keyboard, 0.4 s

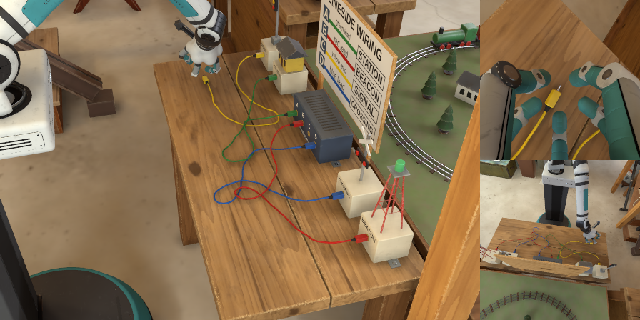R -126 920 1545, -19 79 58, 98 17 8, 44, tips 0 -30 146, 28 -9 146, 18 24 146, -18 24 147, -28 -9 146. Base. Camera 997, 0 65 76, 100 0 0

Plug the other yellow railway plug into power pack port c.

> a1 f5 s2 q1
